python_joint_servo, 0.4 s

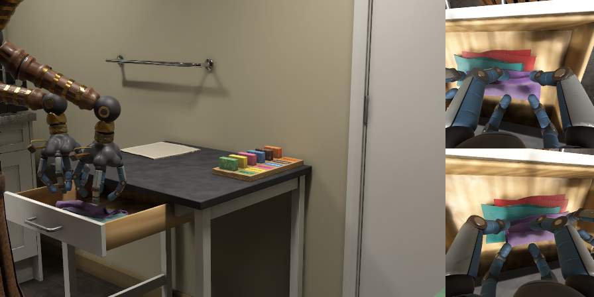R joints -91 62 143 114 -30 -73 -98, 338 -57 807, -2 21 -98, 71 69 13, 64, tips 0 -42 179, 41 0 178, 0 42 178, -42 0 179. L joints 82 42 -142 115 31 -72 17, 331 107 800, -4 -19 -98, -72 69 -10, 64, tips 0 41 179, 42 0 179, 0 -42 179, -41 0 179. Torso joints 562. Base. Camera -778 -1557 1327, 74 64 -20, 66 -75 0
right.servo_j([-1.587, 1.084, 2.492, 1.985, -0.522, -1.278, -1.715])
right.gripper.move(0.064)
right.move_thumb(0.000, -0.042, 0.179)
right.move_index(0.041, 0.000, 0.178)
right.move_middle(0.000, 0.042, 0.178)
right.move_ring(-0.042, 0.000, 0.179)
left.servo_j([1.437, 0.725, -2.478, 2.000, 0.546, -1.259, 0.297])
left.gripper.move(0.064)
left.move_thumb(0.000, 0.041, 0.179)
left.move_index(0.042, 0.000, 0.179)
left.move_middle(0.000, -0.042, 0.179)
left.move_ring(-0.041, 0.000, 0.179)
torso.move(0.562)
base.move(0.000, 0.000, 0.000)

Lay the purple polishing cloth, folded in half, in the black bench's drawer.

right.servo_j([-1.568, 1.079, 2.482, 1.978, -0.564, -1.307, -1.704])
left.servo_j([1.379, 0.666, -2.436, 1.942, 0.571, -1.329, 0.297])
